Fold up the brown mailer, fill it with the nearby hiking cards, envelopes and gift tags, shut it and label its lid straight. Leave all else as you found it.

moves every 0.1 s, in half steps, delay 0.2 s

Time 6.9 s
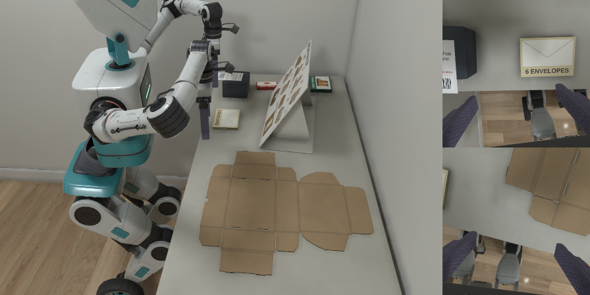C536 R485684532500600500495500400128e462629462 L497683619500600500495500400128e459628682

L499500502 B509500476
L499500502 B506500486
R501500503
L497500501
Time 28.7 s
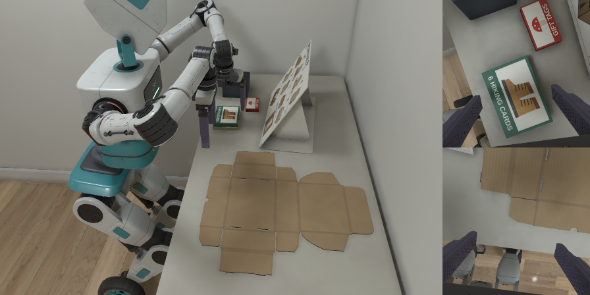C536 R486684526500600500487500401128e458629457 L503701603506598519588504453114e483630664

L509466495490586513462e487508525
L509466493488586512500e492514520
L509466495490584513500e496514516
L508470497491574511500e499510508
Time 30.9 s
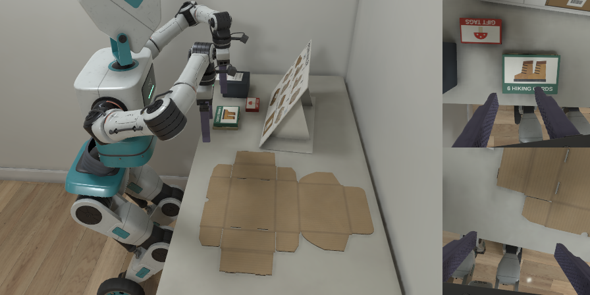C536 R484684537500600500499500400128e465629465 L495688614500600500510500400060e461635680

B479499558
B477499563
R499498502 B475499567
B474498571
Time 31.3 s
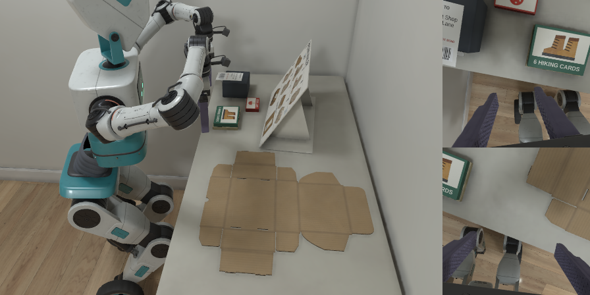C536 R478684554500600500520500402128e473629478 L473688633500600500529500404060e431635689

B472498575
B471498578
R500500500 L498500501 B470498580
B470498582
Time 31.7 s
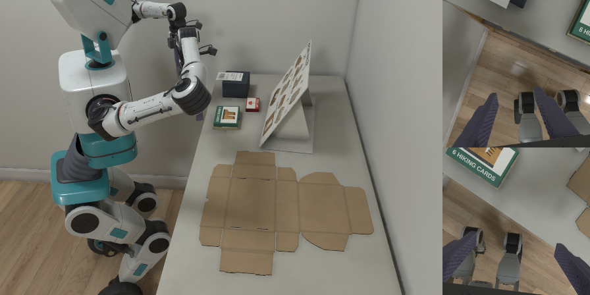C536 R468684570500600500539500408128e479629497 L448688646500600500548500412060e391635692

B470498583
B469497583
B469497583
B470498583
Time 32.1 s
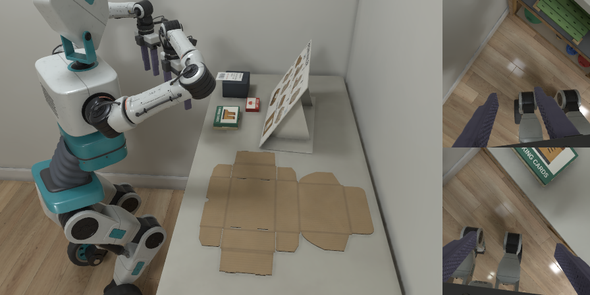C536 R450684588500600500563500422128e481629518 L409688655500600500571500429060e346635685

B470498581
L500500500 B471498579
B472498577
B473498574
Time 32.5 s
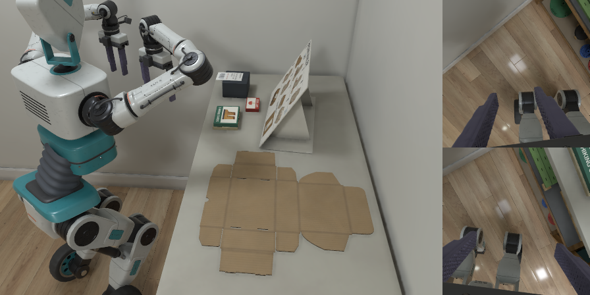C536 R433684598500600500578500438128e478629539 L378688654500600500584500446060e306635668

B474498570
B476498565
B478499561
L502500500 B479499556
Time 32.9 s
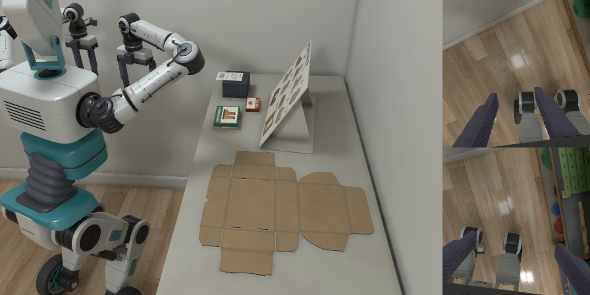C536 R414684604500600500590500456128e471629556 L349688647500600500594500466060e275635645

B481499550
B484499544
B486500538
B488500532
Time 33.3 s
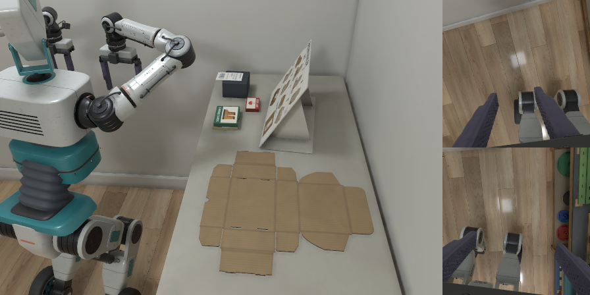C536 R399684606500600500596500472128e464629567 L327688637500600500598500482060e256635624

R501500498 B491500525
R502500499 L502500501 B494500517
B496500510
R502500501 L502500501
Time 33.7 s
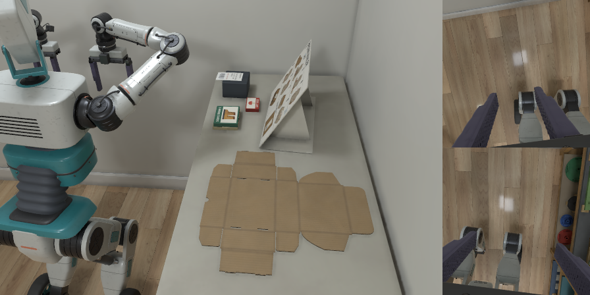C536 R393684606500600500598500479128e459629572 L319688632500600500599500489060e248635613

B499500497
B499500490
B498500483
B497500476
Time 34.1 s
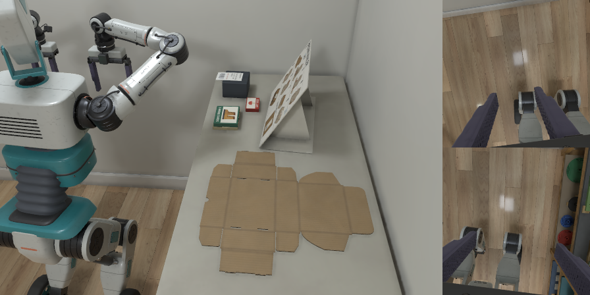C536 R394684605500600500598500478128e460629571 L320688632500600500599500488060e249635613

L502500501 B496500469
B495500463
B494500457
R500500498 B493500451
